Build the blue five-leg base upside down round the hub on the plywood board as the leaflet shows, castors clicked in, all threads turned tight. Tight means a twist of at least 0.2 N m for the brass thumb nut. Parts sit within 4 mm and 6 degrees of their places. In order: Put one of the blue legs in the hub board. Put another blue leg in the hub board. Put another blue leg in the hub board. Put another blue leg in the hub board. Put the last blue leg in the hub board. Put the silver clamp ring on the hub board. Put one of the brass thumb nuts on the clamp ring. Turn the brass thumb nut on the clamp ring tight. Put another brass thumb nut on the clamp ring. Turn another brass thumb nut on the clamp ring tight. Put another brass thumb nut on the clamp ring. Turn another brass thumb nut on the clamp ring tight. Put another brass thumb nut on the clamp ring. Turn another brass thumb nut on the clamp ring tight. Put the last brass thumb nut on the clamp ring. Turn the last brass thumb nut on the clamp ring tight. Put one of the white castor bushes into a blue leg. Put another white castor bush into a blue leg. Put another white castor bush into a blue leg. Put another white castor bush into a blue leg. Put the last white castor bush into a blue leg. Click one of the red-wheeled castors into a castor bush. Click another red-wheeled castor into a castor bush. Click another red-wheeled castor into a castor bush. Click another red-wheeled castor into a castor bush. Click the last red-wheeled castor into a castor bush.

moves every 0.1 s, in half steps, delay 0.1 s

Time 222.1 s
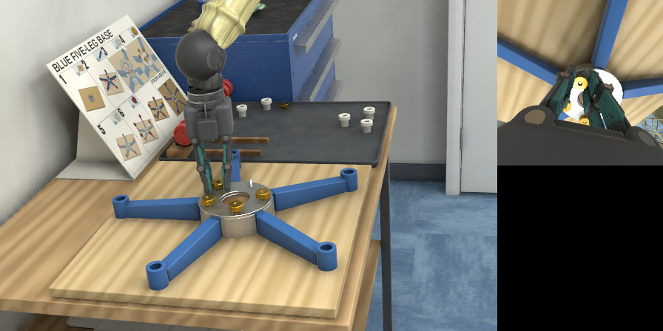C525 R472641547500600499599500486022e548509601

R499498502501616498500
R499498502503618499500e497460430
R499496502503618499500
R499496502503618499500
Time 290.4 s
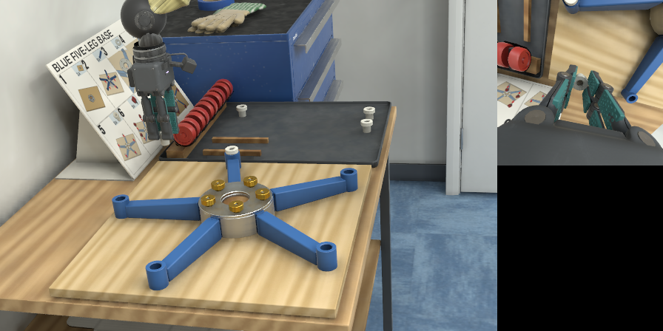C525 R442631585501600500473500404022e545513599

R440510384e452540418
R444518394e456546423
R453524409e464546433
R467528436e474540451
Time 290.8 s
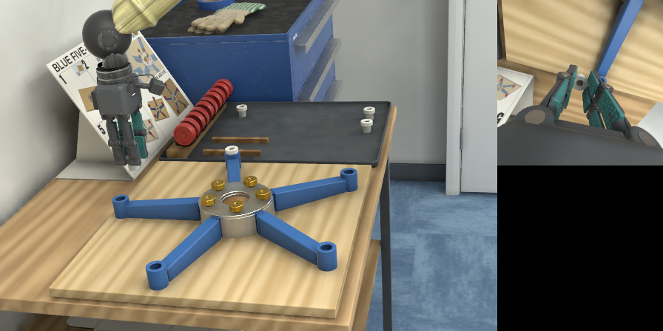C525 R429633561501600500473500404022e534522582

R482528465e484530473
R492520486e492518490
hold
hold
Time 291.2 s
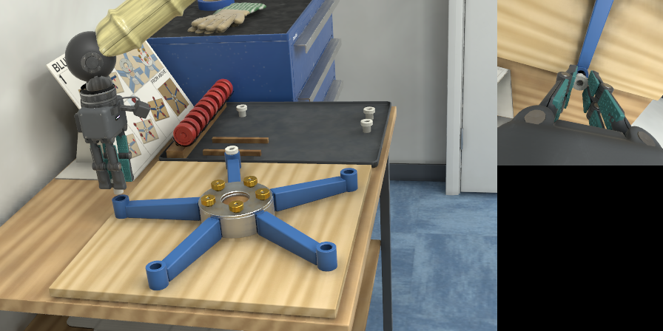C525 R424639552500600500473500404022e530529574

hold
hold
hold
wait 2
R503502499
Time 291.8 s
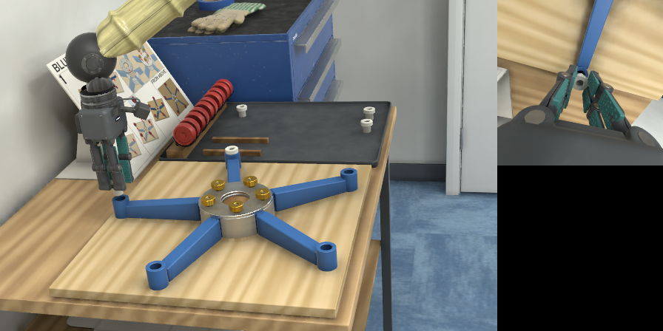C525 R424639552500600500473500404022e530529574

R503504499
R503506499
R501508498
R501510498
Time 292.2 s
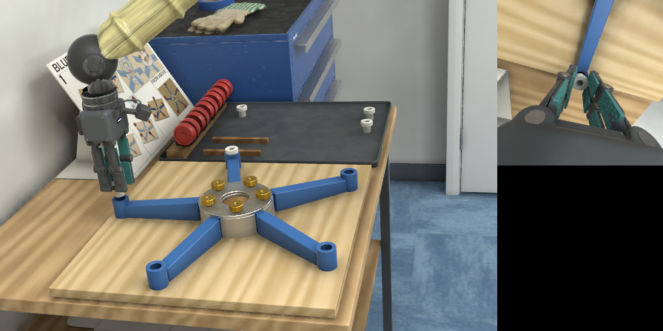C525 R425640552500600500473500404022e530529574

R500512500
R500512500
R500512500
R501510498
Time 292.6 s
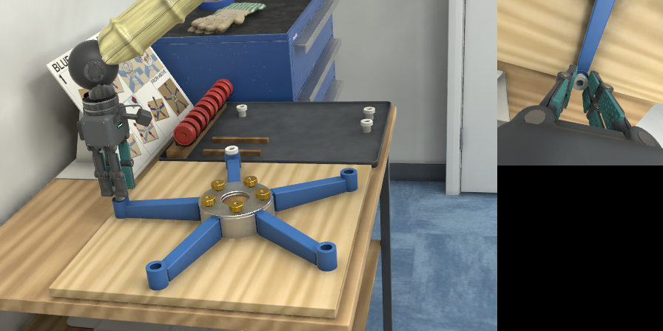C525 R425642552500600500473500404022e530531574

R503510499
R502510501
R500510500
R500506500
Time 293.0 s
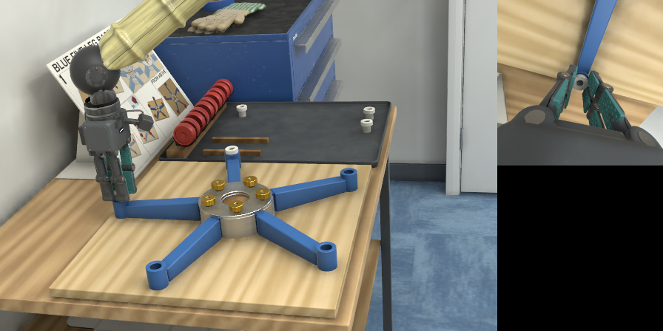C525 R425645552500600500473500404022e529532574

hold
hold
R500500500500500500516
hold
hold
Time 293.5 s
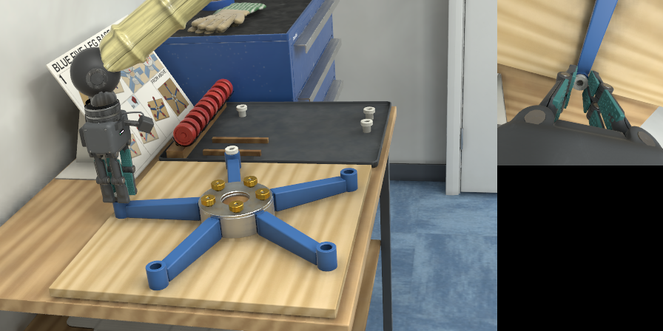C525 R425645552500600500473500404024e529533574

hold
R500496500
R502480504
R505464510
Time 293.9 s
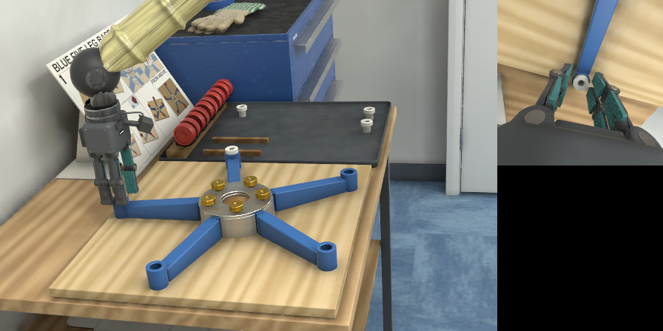C525 R425645552500600500473500404038e529533574

R515456536
R529458563e526456549
R538464590e534454569
R545472604e541458578
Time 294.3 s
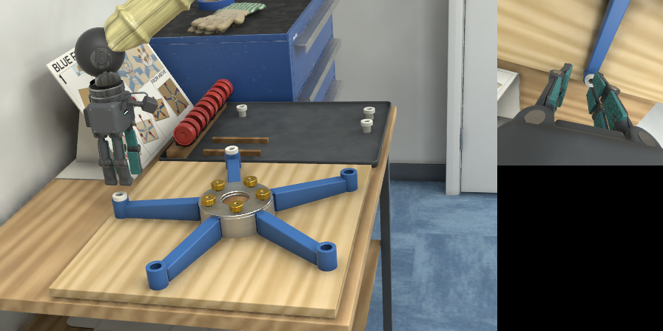C525 R428637559500600500473500404038e533525580

R548476611e543462579
R548480611e544468577
R549484614e545474575
R549490614e544480573
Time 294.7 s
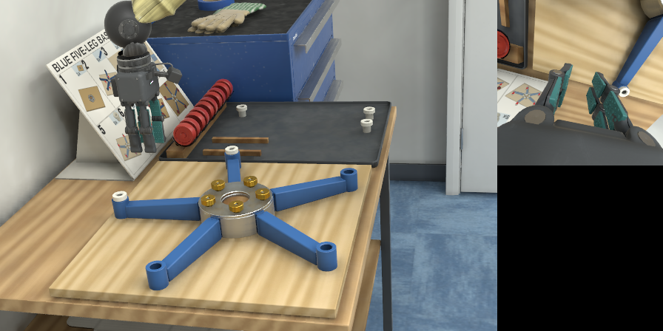C525 R438632582499600500473500404038e543516597

R547490613e546484569
R549492614e547488568
R550494612e547492568
R549496614e547496565
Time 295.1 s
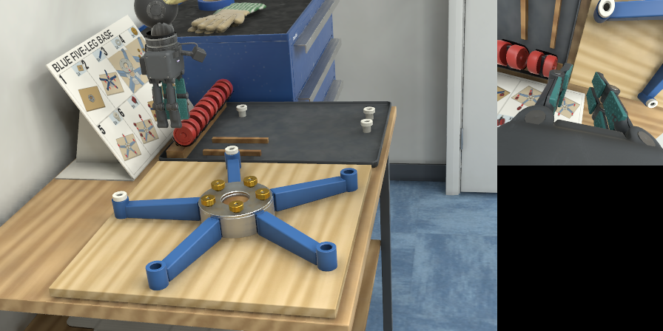C525 R449630607500600500473499404038e553512612

R547498613e548500563
R550502612e547504560
R550502612e546506558
R547504613e546512558
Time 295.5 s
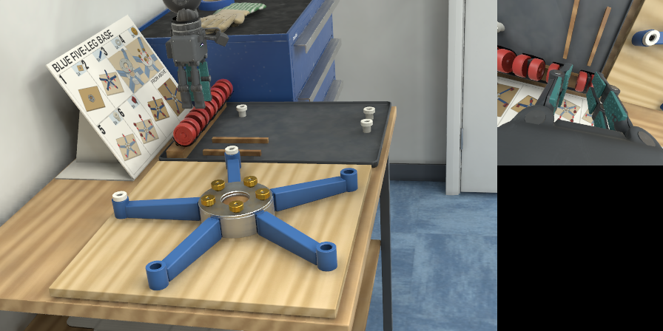C525 R460630632500600499473499404038e564512626

R547510613e543518556
R548516611e541522552
R549524609e538526548
R546528603e533532545
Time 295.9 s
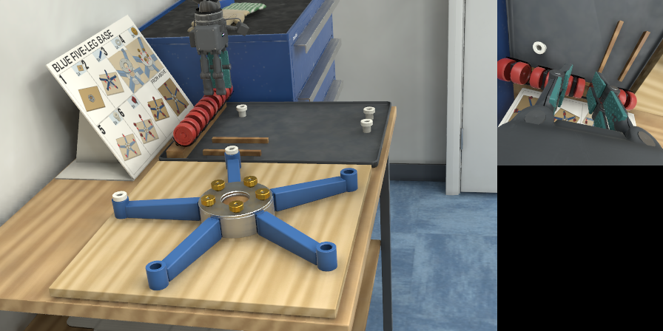C525 R471632656500600499473499404038e574516639

R538536586e524534537
R529540566e513534527
R518538540e504528517
R508530517e497520508
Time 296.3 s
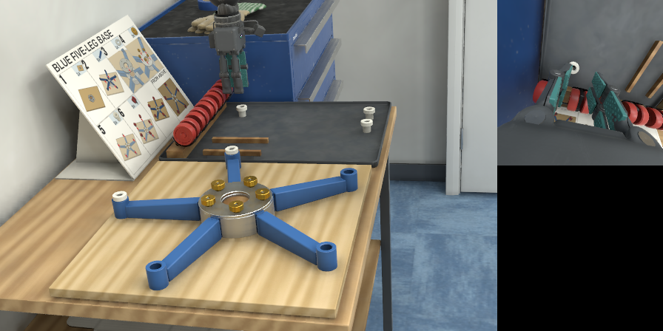C525 R479640676500600499473499404038e580523647

R502514504e496506500
Re498500499
hold
hold
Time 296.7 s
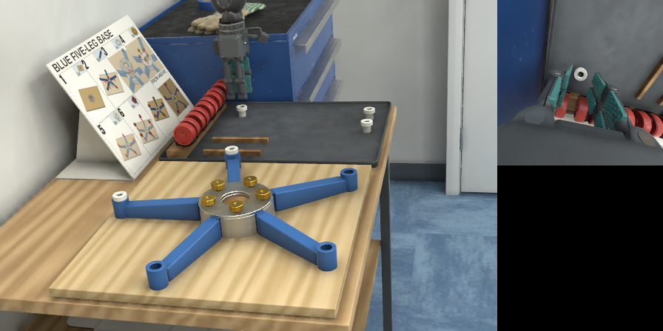C525 R480644678500600500473500404038e579526648

hold
R499500497
hold
hold
R501506498
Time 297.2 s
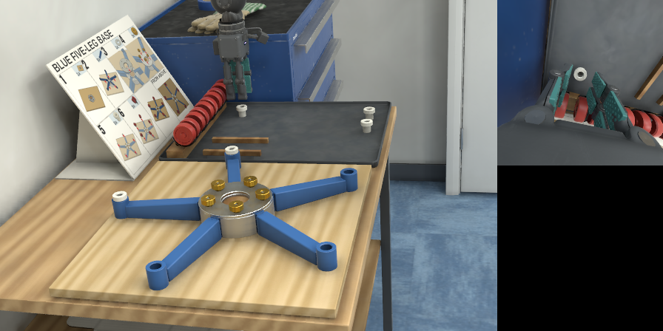C525 R480644678500600500473500404038e579526648

R499518497
R499530497503500499500
R501536498
R501532498
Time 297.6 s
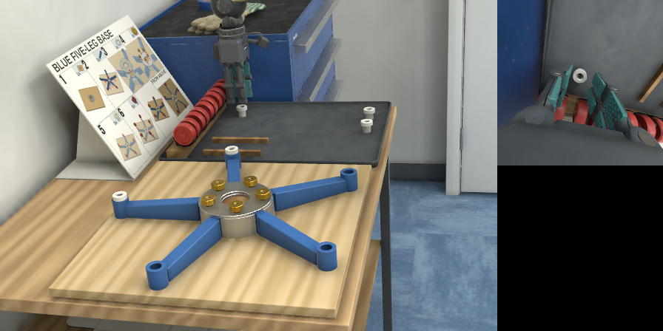C525 R480648678500600500473500404038e578527647

R501522498
R501510498
hold
hold
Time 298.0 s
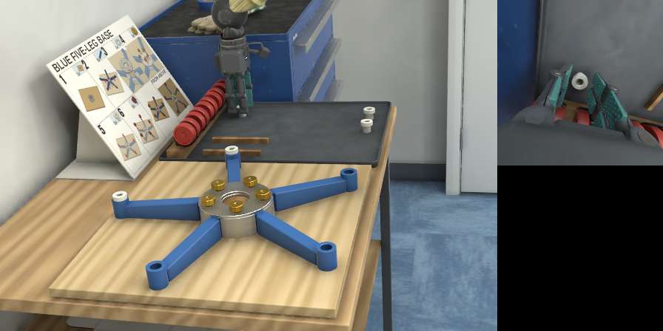C525 R480654678500600501473501404038e576530647

hold
hold
R501498498500500500462
hold
hold
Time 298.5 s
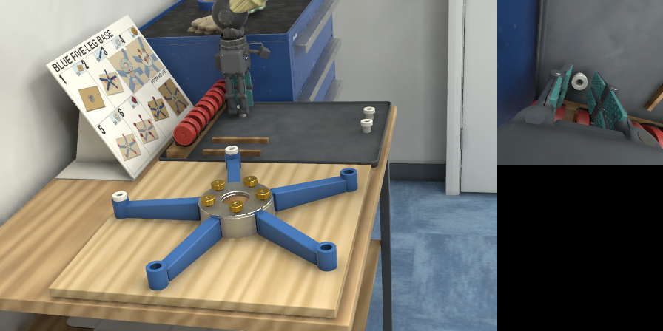C525 R480654678500600501473501404032e576530647

hold
R499496497
R499480490
R496464476e508478498
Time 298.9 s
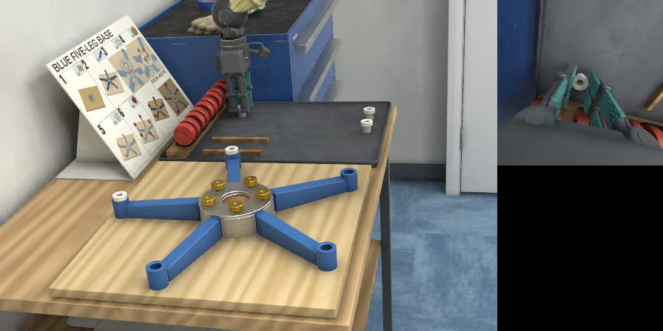C525 R480653677500600501473501404024e576530647

R490458444
R487462409
R482466387500496500500
R479470376498494499500e481456459
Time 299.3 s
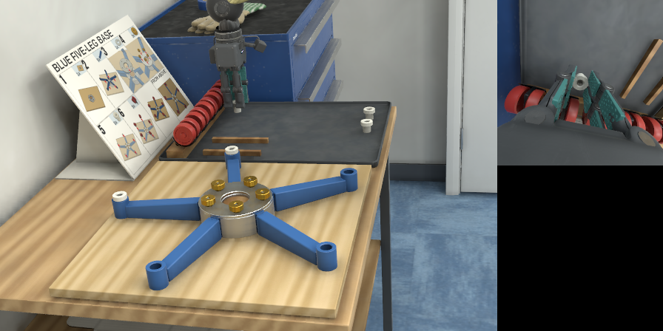C525 R478645663500600501474501404024e576522644

R480474374498494499500e478464460
R480476374498492499500
R480480374498490499500
R478480373498490499500
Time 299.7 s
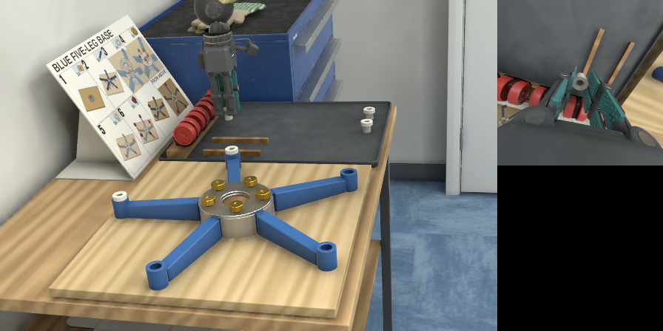C525 R473640636500600501479501402024e571512634

R480482371499490502500e469474448
R480484371499490502500e471478449
R480484374498492499500e467482444
R478484373498492499500e466484438
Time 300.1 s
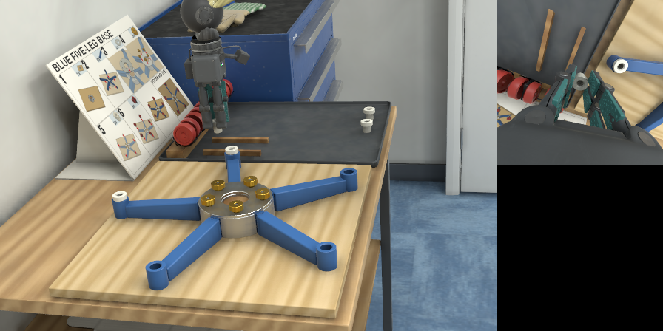C525 R469636609500600501486501401024e564506622

R480486371498490499500e467484436
R480488371500490500500e465488435
R478488373499490502500
R480490374497490501500
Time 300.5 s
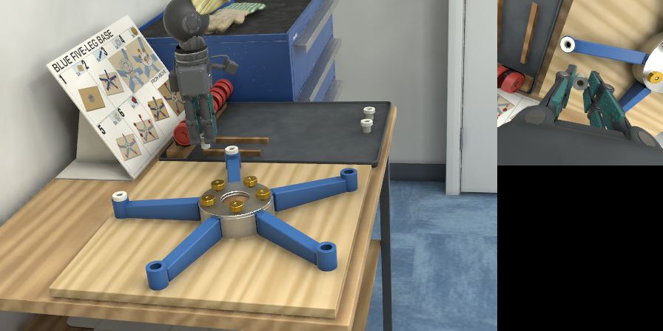C525 R464633581500600501493501400024e556503608

R478490373497492501500
R478490373500492500500e468500428
R480492371500490500500e468506428
R481494372500490500500e469508426
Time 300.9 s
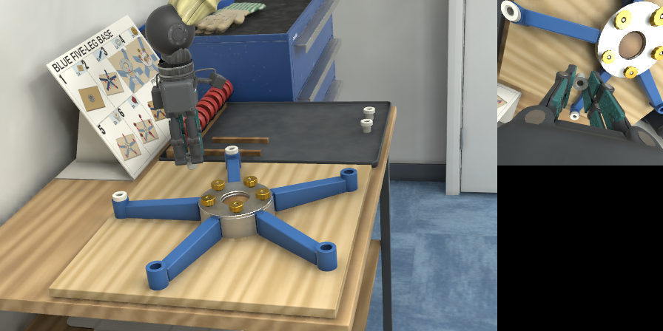C525 R459631554500600500500500400024e548502592

R480498374499490502500
R480498371497490501500
R480500371497492501500
R480504374500492500500e472526421
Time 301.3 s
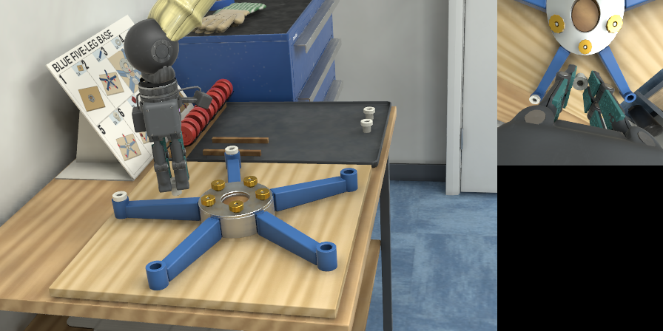C525 R454631526500600500508500400024e541504575

R480510374500492500500
R480514378499494502500
R483522395
R487524416
